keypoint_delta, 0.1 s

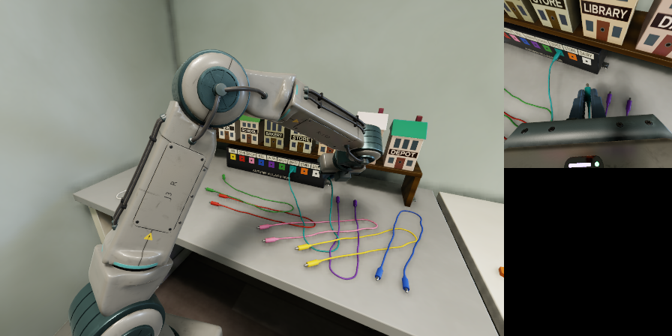R 243 318 626, -1 70 71, 100 0 2, 10. Base. Camera 430, 0 43 90, 100 -1 0

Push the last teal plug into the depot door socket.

R535481483525498503505498499 B500500500
